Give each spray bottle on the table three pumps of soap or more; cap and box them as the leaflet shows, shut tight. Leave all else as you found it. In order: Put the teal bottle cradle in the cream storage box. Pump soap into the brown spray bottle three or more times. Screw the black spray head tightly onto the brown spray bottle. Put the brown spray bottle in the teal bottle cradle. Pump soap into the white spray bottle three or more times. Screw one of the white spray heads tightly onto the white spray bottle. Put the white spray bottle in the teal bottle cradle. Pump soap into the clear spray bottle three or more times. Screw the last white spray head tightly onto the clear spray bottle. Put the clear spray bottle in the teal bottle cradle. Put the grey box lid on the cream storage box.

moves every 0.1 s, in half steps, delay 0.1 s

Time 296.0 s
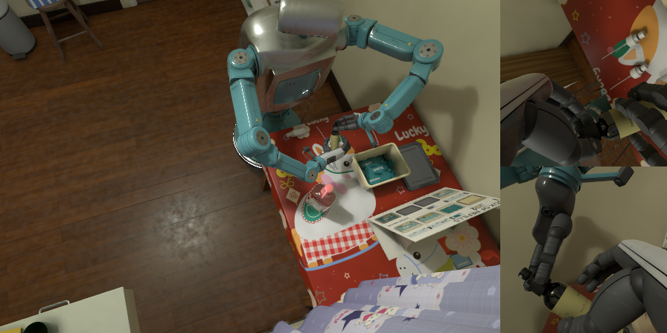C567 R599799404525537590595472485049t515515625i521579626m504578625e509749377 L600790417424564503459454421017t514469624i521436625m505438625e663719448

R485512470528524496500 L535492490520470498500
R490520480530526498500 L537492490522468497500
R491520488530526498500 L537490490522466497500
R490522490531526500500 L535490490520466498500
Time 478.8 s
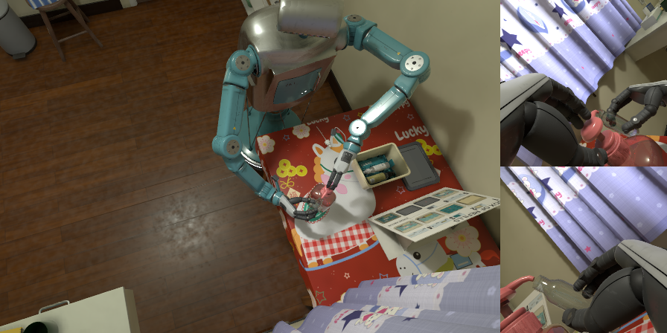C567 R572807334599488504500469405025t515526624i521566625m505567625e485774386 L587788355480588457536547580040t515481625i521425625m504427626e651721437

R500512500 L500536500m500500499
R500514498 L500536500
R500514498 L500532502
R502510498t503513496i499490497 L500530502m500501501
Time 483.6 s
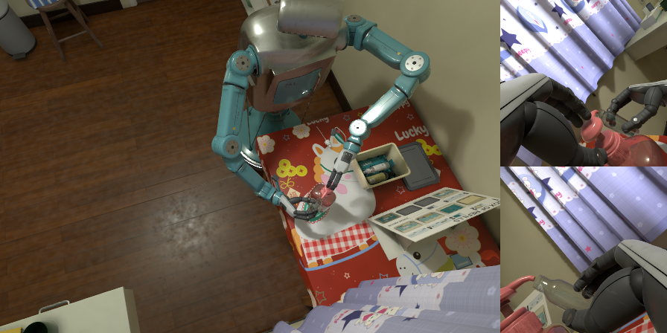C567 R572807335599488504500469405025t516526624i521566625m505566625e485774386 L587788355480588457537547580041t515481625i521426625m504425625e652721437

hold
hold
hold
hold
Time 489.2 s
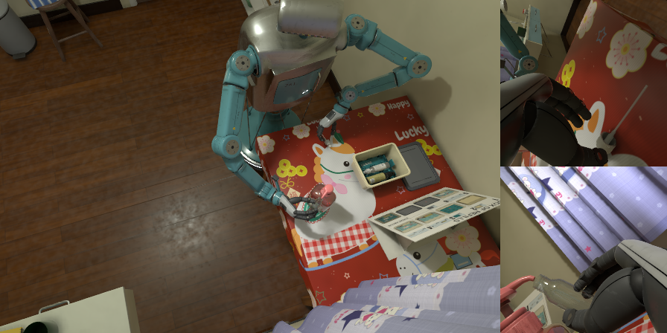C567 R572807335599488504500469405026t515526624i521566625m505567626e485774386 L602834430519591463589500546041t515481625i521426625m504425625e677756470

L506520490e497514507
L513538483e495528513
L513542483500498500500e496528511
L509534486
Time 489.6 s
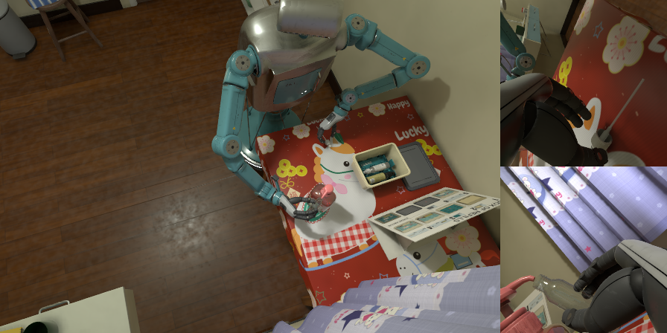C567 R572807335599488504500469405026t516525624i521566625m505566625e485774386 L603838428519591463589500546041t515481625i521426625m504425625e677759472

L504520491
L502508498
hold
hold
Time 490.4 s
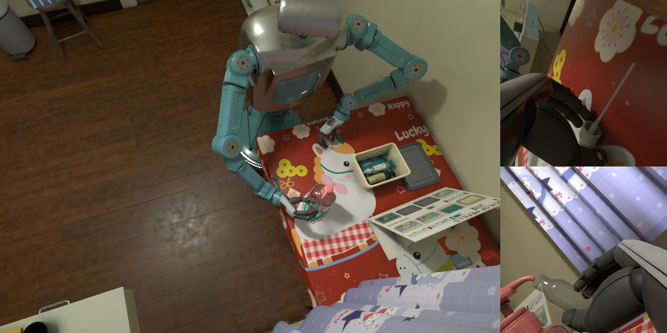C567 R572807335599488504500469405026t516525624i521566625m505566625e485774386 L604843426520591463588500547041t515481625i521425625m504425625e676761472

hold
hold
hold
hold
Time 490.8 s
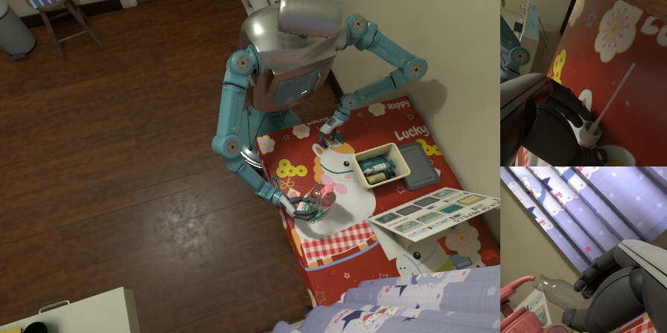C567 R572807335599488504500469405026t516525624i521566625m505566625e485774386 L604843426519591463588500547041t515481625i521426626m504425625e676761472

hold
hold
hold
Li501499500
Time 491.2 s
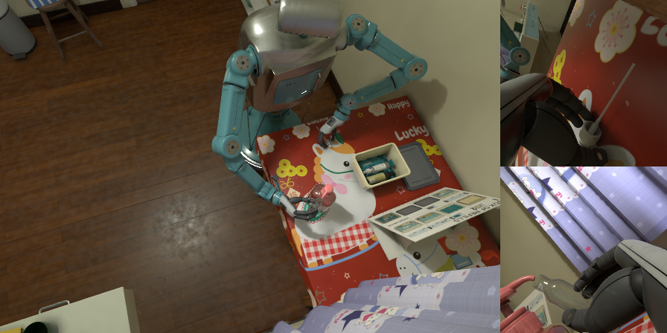C567 R572807335599488504500469405026t516525624i521566625m505566625e485774386 L604843426519591463588500547041t515481625i521426626m504425625e676761472

hold
hold
hold
Li500498500
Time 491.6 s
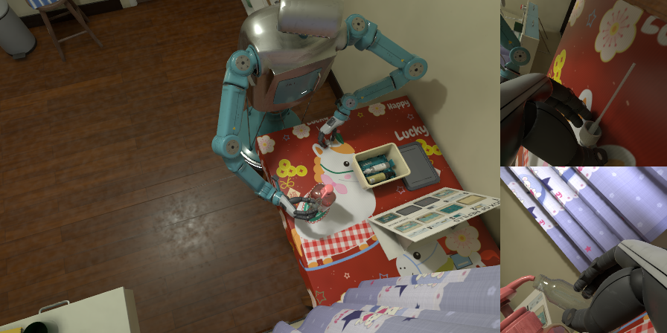C567 R572807335599488504500469405026t516525624i521566625m505566625e485774386 L604843426520591463588500547041t515481625i521426626m504425625e676761472

hold
hold
hold
Li500499500
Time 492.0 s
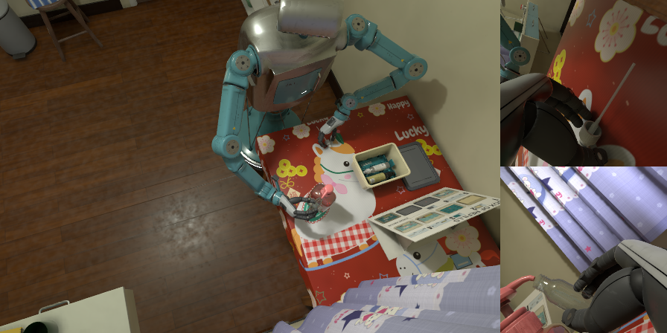C567 R572807335599488504500469405026t516525624i521566625m505566625e485774386 L604843426520591463588500547041t515481625i521425625m504425625e676761472

hold
hold
hold
hold
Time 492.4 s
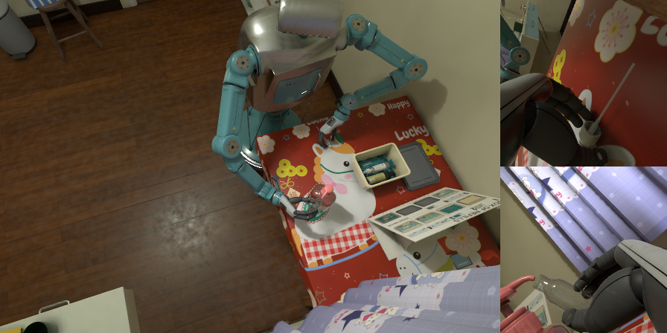C567 R572807335599488504500469405026t516525624i521566625m505566625e485774386 L604843426520591463588500547041t515481625i521425625m504425625e676761472

hold
hold
hold
hold
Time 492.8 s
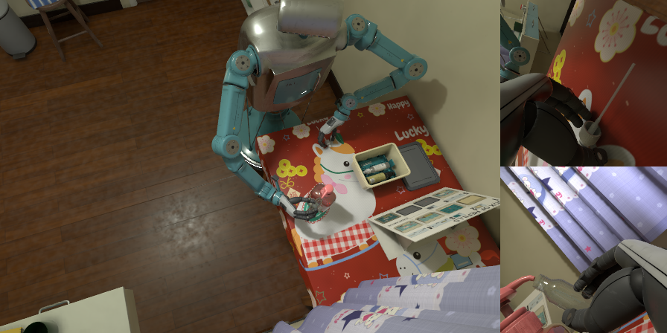C567 R572807335599488504500469405026t516525624i521566625m505566625e485774386 L604843426520591463588500547041t515481625i521425625m504425625e676761472

hold
hold
hold
hold
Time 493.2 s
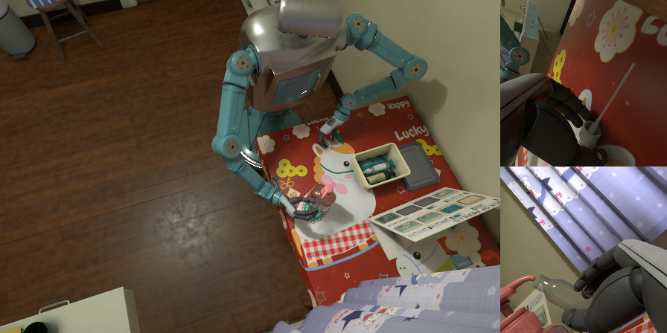C567 R572807335599488504500469405026t516525624i521566625m505566625e485774386 L604843426520591463588500547041t515481625i521425625m504425625e676761472

hold
hold
hold
hold
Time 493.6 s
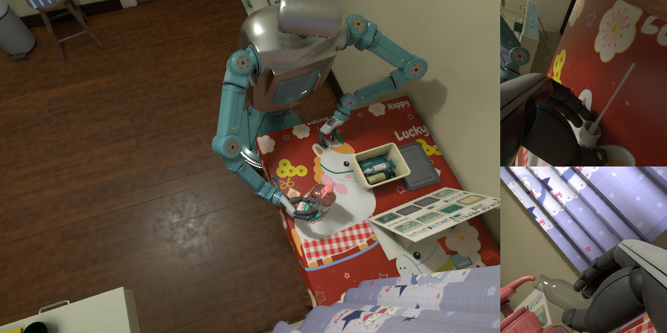C567 R572807335599488504500469405026t516525624i521566625m505566625e485774386 L604843426520591463588500547041t515481625i521425625m504425625e676761472

hold
hold
hold
hold
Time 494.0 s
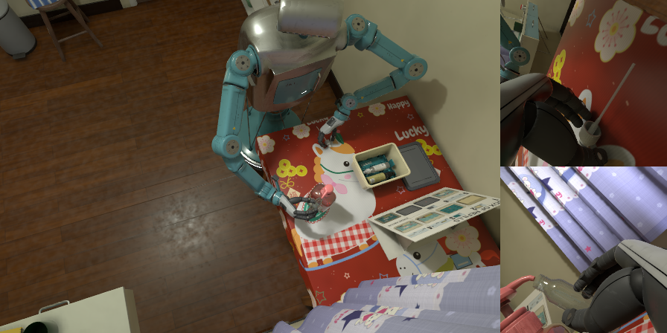C567 R572807335599488504500469405026t516525624i521566625m505566625e485774386 L604843426520591463588500547041t515481625i521425625m504425625e676761472

hold
hold
hold
hold
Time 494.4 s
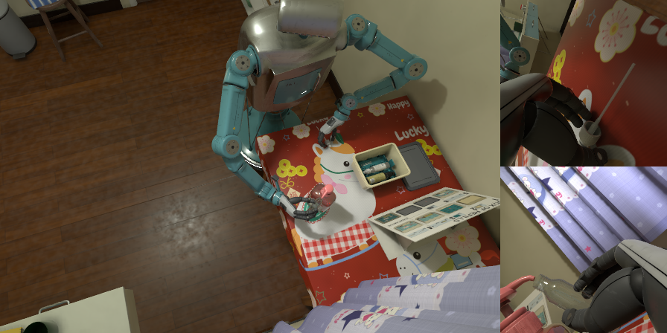C567 R572807335599488504500469405026t516525624i521566625m505566625e485774386 L604843426520591463588500547041t515481625i521425625m504425625e676761472

Li501499500
hold
hold
hold
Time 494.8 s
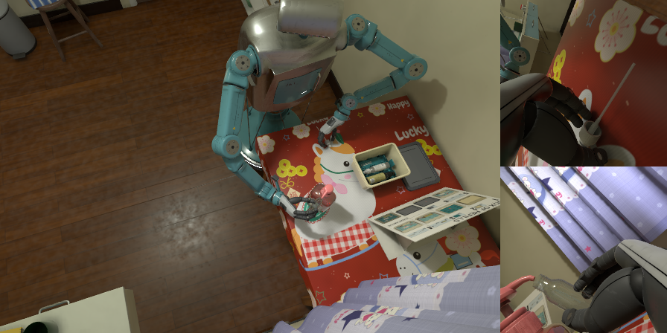C567 R572807335599488504500469405026t516525624i521566625m505566625e485774386 L604843426520591463588500547041t515481625i521425625m504425625e676761472

hold
hold
R483498485506498499500 Lt500496500i500503500m500503500
R464492475512496497500t501513497m500497498 L498502498t500495500i500504500m500505500
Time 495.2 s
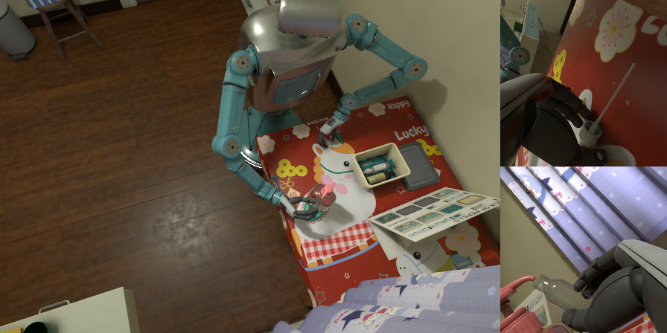C567 R572807335599488504500469405026t516525624i521566625m505566625e485774386 L604843426520591463588500547041t515481625i522425625m504425625e676761472

R458470495522494495500 Lt500495500
R464444530529492494500 L500502498t500495500i500505500m500505500
R471436564529494492500t501514497m500497499e409442507 Lt500496500i500504500m500505500
R475442583525496491500t501516496i500488497m500496499e419456515 Lt500496500i500505500m500505500
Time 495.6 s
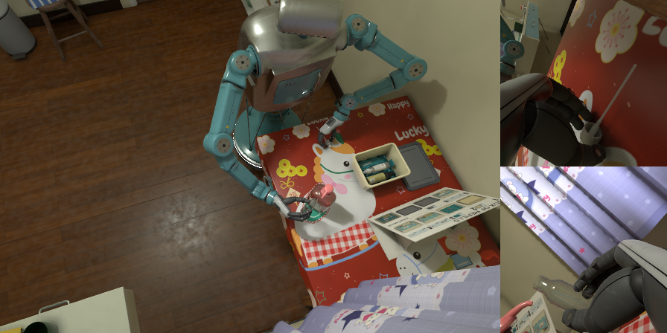C567 R564801335599484506503483401026t515525624i521566625m504566625e475768385 L604843426519591463588501547032t515476625i521428625m504430625e676762472

R484458596518500488500t501518495i500487496e437480522 Lt500495500i500505500m500505500
R489472603512504487500t502518495m500495499e456502524 Lt500495500i500505500m500505500
R500490604502510483500e484530522 Lt500495500i500505500m500505500
R507506597498514480500e514550515 L502498500t500501500i500506500m500500499
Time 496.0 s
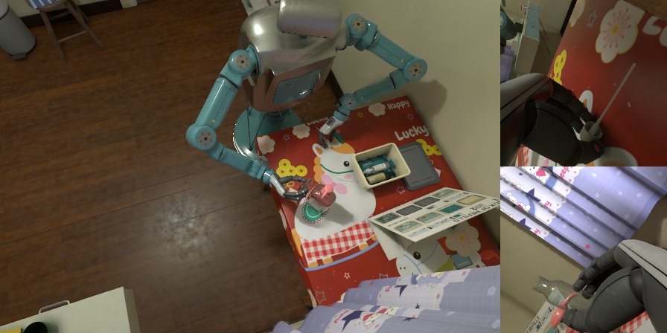C567 R560791354597476502502497400025t515526624i521566625m504567625e461762389 L604843426519591463588501547023t515472625i521432626m504436626e676762472

R507510560497510484500 L502476500i500506500
R503504522 L499450494t500497499i500501499m500502499e510480510
Rt502515496i499489496m500496498 L486440474492500500500t501487497i500503498m500504499e504486501
R500500500t502512497i499490497m500497499 L475444450482500502500t501481495i499506498m500506499e494498481
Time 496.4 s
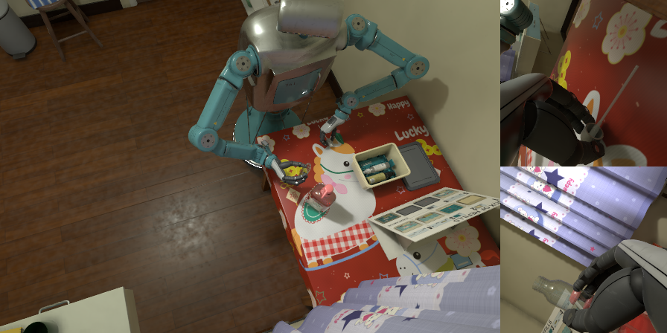C567 R561792367594467496494496400025t515526624i521565625m504566625e463769392 L604838425519591463588500547022t515473625i521437626m504436625e677759473

L463448430472502502500t501486497i499506499m500505499e485510466
L458446421465500501500t501486496i499508498m500506498e477518462
Rt502513497i500491498 L459436425461500498500i500510497m500507498e476516462
L463428434460500496500t501484495i500511496m500507497e478512466
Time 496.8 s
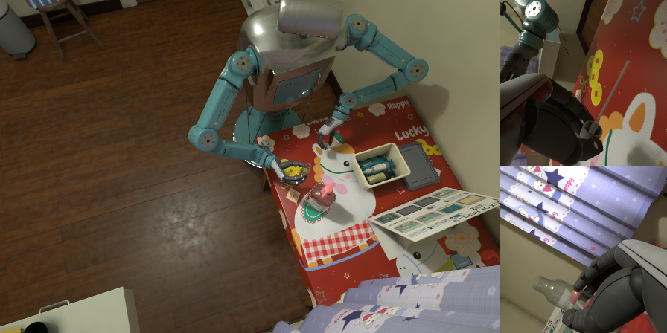C567 R561792367594467496495496400026t515525624i521565625m504566625e463769392 L597826411519583447588510546018t515469624i521435626m504437626e674760467

L467420442460502494500t501482494i500512496m501508497e481506467
L470414447459502492500e480500465
L472410455461502492500e480494465
L473412459461502490500t502482494e480492465
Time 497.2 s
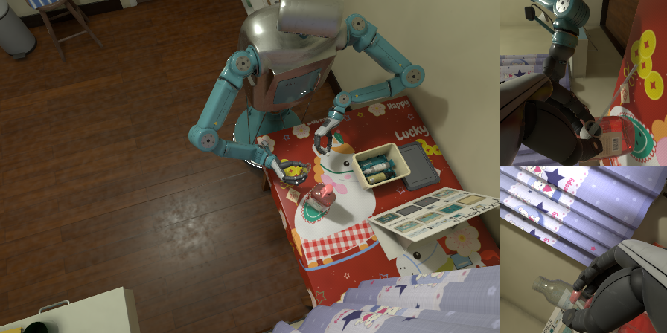C567 R561792367594467496495496400026t515525624i521566625m504566625e463769392 L590809398521564426589518541017t515469624i522436625m504438625e670761459

L474414463461502488500e478490464
L474414465463502488500e478488464
L473418469463502488500e478486466
L475422471463504488500e479486470
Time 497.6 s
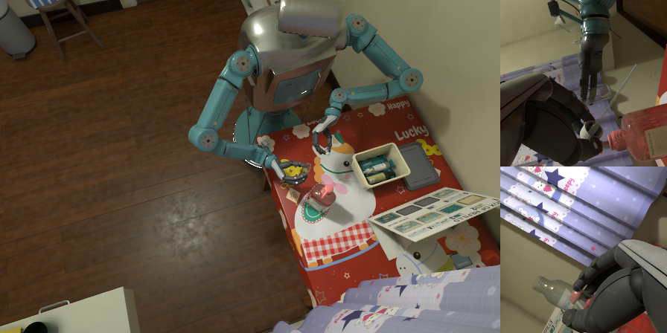C567 R561792367594467496495496400026t515525624i521566625m504566625e463769392 L584789389524539411592522534017t515469624i522436625m504438625e665759452

L474426473462504486500e480484472
L474430473462504486500e480484472
L472434473464506485500
L472438473464506485500
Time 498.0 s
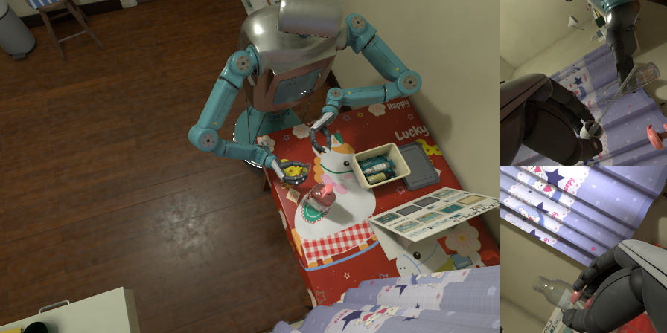C567 R561792367594467496495496400026t515525624i521566625m504566625e463769392 L579772383524511404594521526017t515469624i522436625m504438625e661755445

L472442473464506485500
L470448474464506483500
L470454474464506483500e479484478
L470458474464508483500e479482478
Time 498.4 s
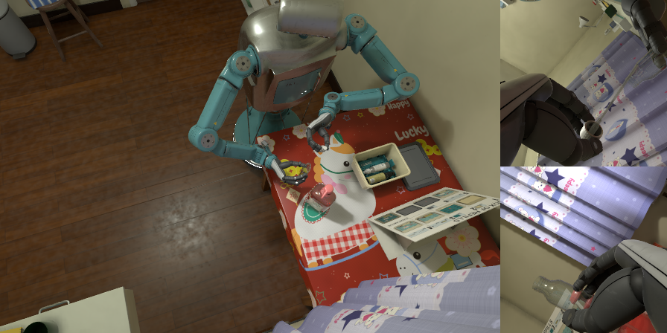C567 R561792367594467496495496400026t515525624i521566625m504566625e463769392 L573759377519483403597515517017t515469624i522436625m504438625e656753440

Rt503513497i499490497 L468462474466508483500e477486480
L470468476468508484500e478490482
L481480486479506490500t503482494m500507497
L493494495
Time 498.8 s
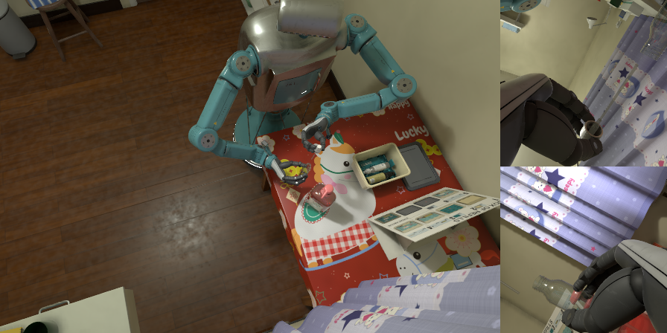C567 R561792367594467496495496400026t516525624i521566625m504566625e463769392 L566749372511458410599507509017t515469624i522436625m504438625e652750436

hold
hold
L500500500
hold
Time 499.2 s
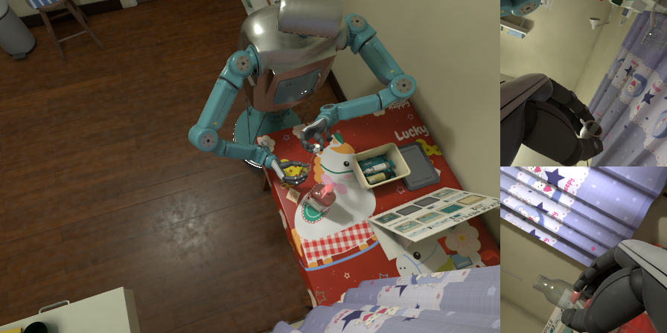C567 R561792367594467496495496400026t516525624i521566625m504566625e463769392 L565748371509455411600505507017t516469624i522436625m504439625e651750436

hold
hold
hold
hold
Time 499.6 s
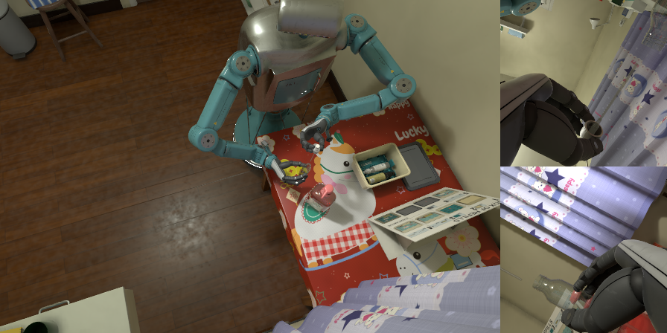C567 R561792367594467496495496400026t516525624i521566625m504566625e463769392 L565748371509455411600505507017t516469624i522436625m504439625e651750436

hold
hold
hold
Rt501513497
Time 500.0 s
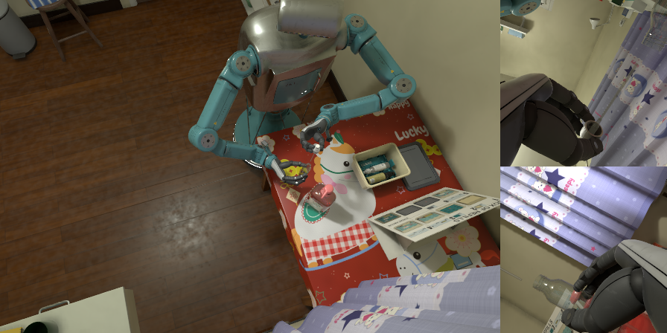C567 R561792367594467496495496400026t516525624i521566625m504566625e463769392 L565748371509455411600505507017t516469624i522436625m504439625e651750436

hold
hold
hold
hold
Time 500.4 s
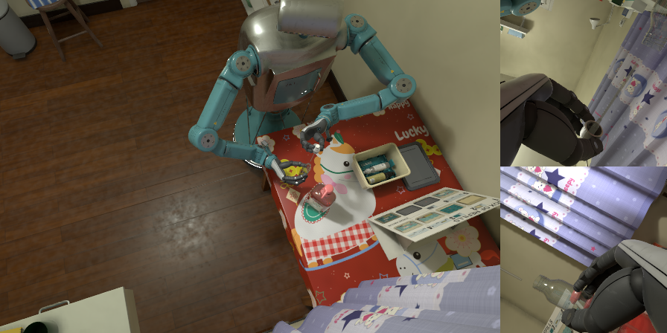C567 R561792367594467496495496400026t516525624i521566625m504566625e463769392 L565748371509455411600505507017t516469624i522436625m504439625e651750436

hold
hold
hold
hold
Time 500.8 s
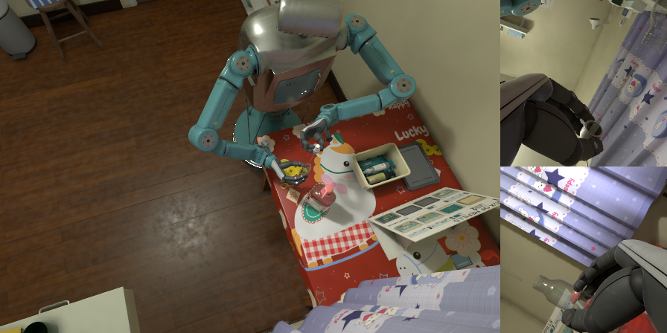C567 R561792367594467496495496400026t516525624i521566625m504566625e463769392 L565748371509455411600505507017t516469624i522436625m504439625e651750436

hold
hold
hold
hold
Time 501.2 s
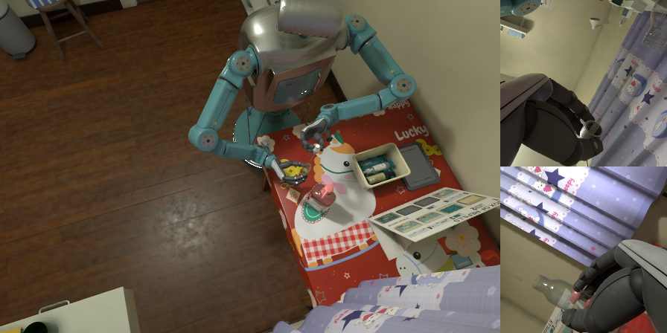C567 R561792367594467496495496400026t516525624i521566625m504566625e463769392 L565748371509455411600505507017t516469624i522436625m504439625e651750436

hold
hold
Rt500513497
hold
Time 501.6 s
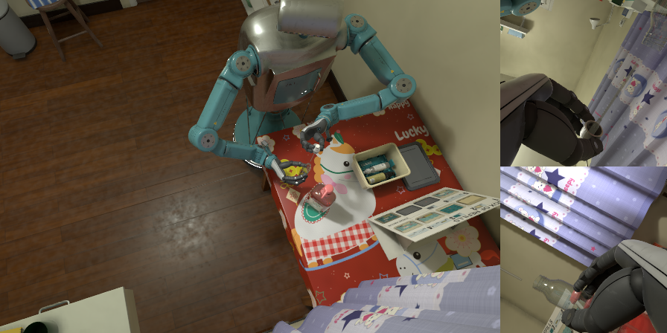C567 R561792367594467496495496400026t516525624i521566625m504566625e463769392 L565748371509455411600505507017t516469624i522436625m504439625e651750436

Li498512496m501508496
hold
L500502498500500502500
L500510490503500505500
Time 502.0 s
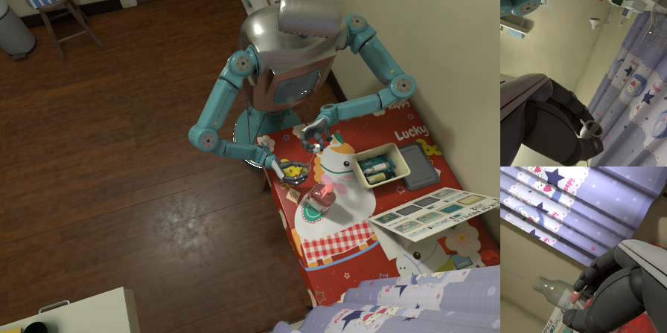C567 R561792367594467496495496400025t515525624i521565625m504566625e463769392 L565748371509455411600505507017t516469624i521436625m504439624e651750436

L501520484504500507500
L501530487503500505500
L499538496
L498548498e490528500
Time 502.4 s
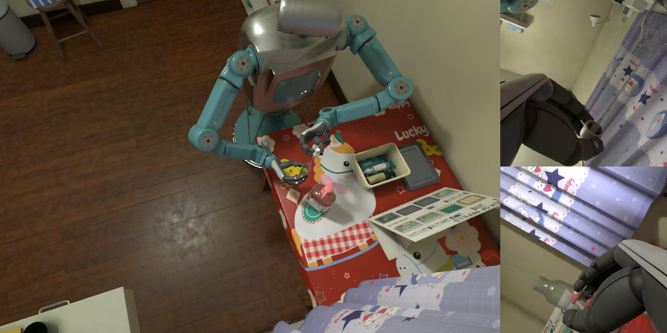C567 R561792367594467496495496400025t515525624i521565625m504566625e463769392 L565752369511457410599509508017t517469624i521436625m504439624e650753436

Rt503514497 L496560499e488530501
Rt504513497 L496558499i500511497m500506498e486532501
L496556501e486532503
L496556501e486532503
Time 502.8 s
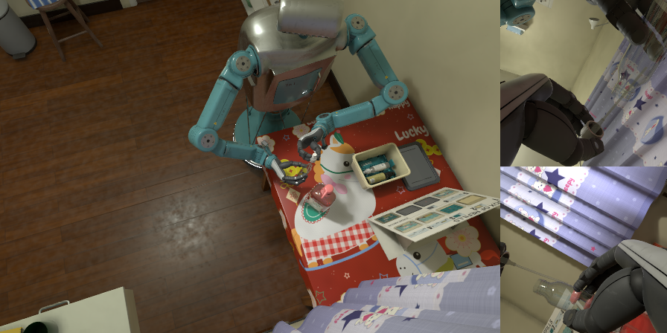C567 R561792367594467496495496400025t514525624i521566625m504566625e463769392 L564763368511457410599509508017t517470624i521436625m504440624e648759436

Rt503514497 L496556499
Rt503515496i501490497m500496498 L500546500
Rt503517495i500490497m501494498 Lm501509497
Rt503518495i500489497
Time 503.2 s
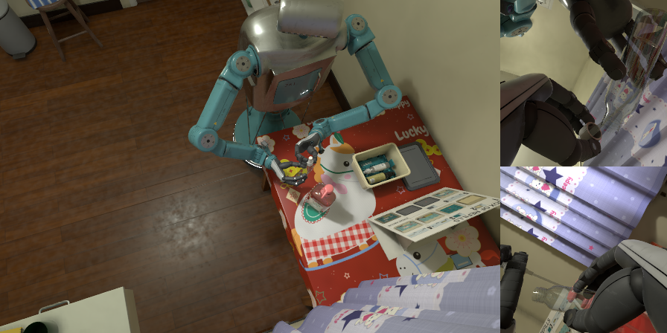C567 R561793367595468496495497400025t514526624i521564625m503568625e463770392 L563771368511456411599510507017t513469624i521436626m503437625e645765436

Rm502493498
hold
L502514500t507483495i499512496
Ri499487496
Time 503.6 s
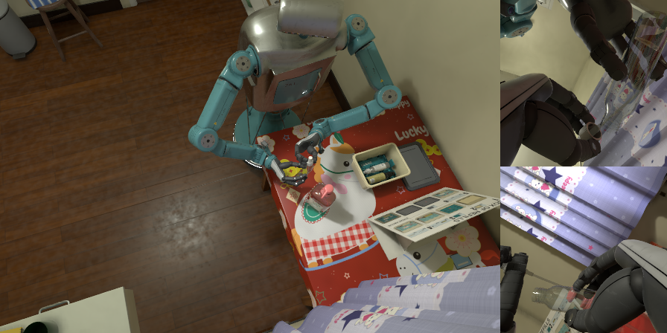C567 R561793367595468496495497400025t513527624i522566626m503568625e462770392 L564771369511456411599510507017t513469624i521436626m503437625e645765436

hold
hold
hold
hold
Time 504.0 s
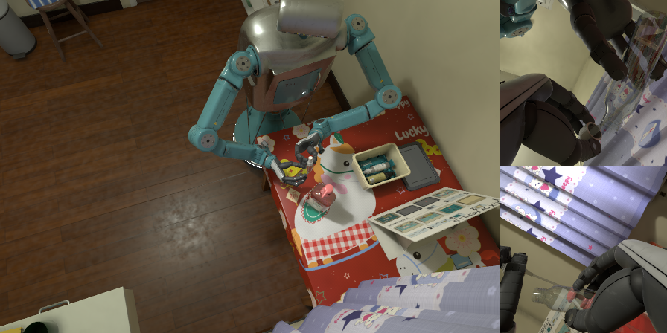C567 R561793367595468496495497400025t513527624i522566626m503568625e462770392 L564771369511456411599510507017t513469624i521436625m503438625e645765436

Rt505517496i498486496
hold
hold
hold
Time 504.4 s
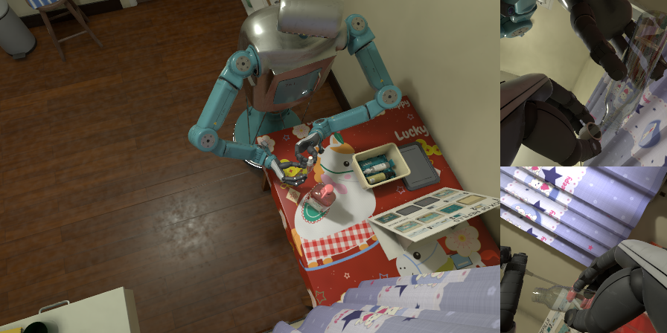C567 R561793367595468496495497400025t513527624i521566626m503568625e462770392 L564771369511456411599510507017t513469624i521436625m503438625e645765436

Lt508482495m501509496
hold
hold
hold
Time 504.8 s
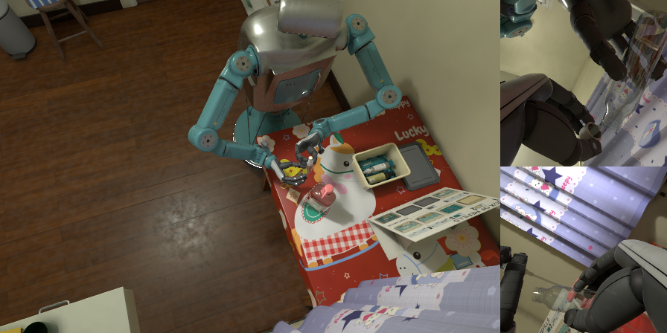C567 R561793367595468496495497400025t513527624i520566626m502568625e462770392 L564771369511456411599510507017t514469624i521436625m503438625e645765436

hold
hold
hold
hold
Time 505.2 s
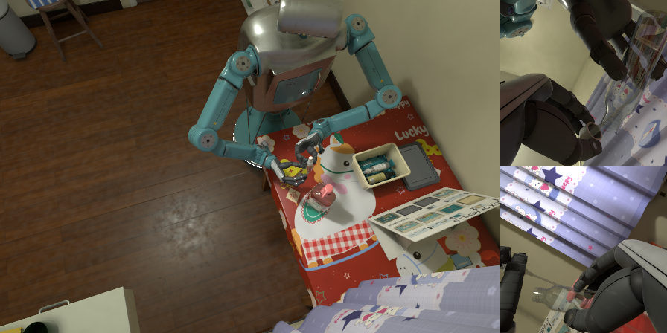C567 R561793367595468496495497400025t513527624i520566626m502568625e462770392 L564771369511456411599510507017t514469625i521436625m503438625e645765436

hold
hold
hold
hold
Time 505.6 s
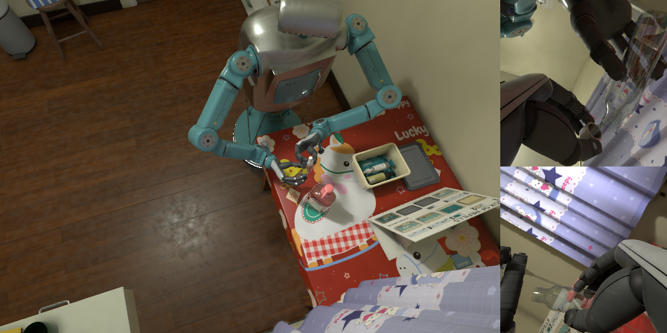C567 R561793367595468496495497400025t513527624i520566626m502568625e462770392 L564771369511456411599510507017t514469625i521436625m503438625e645765436

hold
hold
Lt509482494
hold
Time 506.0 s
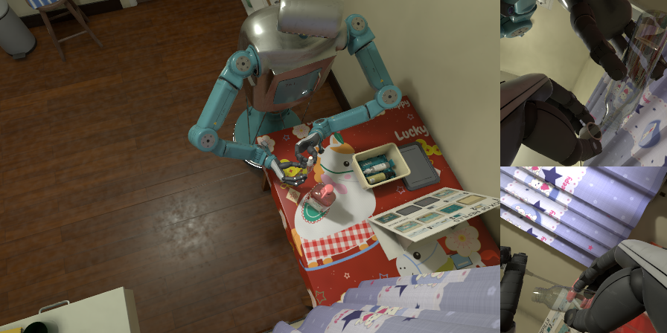C567 R561793367595468496495497400025t513527624i520566626m502568625e462770392 L564771369511456411599510507017t514469625i521436625m503438625e645765436

hold
Rt506517495
hold
hold
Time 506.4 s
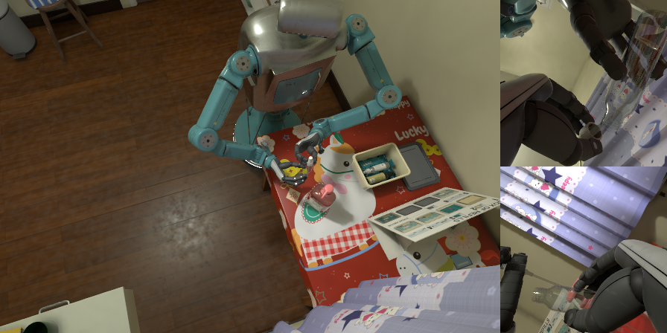C567 R561793367595468496495497400025t514527624i520566626m502568625e462770392 L564771369511456411599510507017t514469625i521436625m503438625e645765436

hold
hold
hold
hold
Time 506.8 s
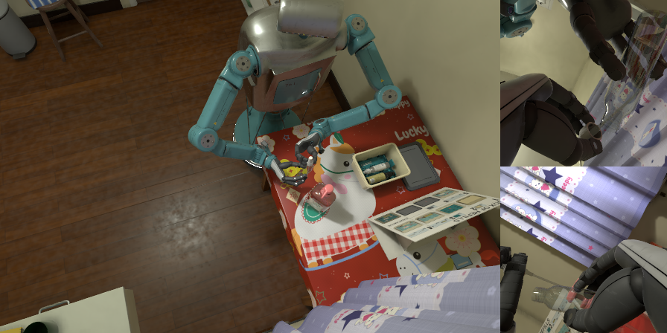C567 R561793367595468496495497400025t514527624i520566626m502568625e462770392 L564771368511456411599510507017t514469625i521436625m503438625e645765436

hold
hold
hold
hold
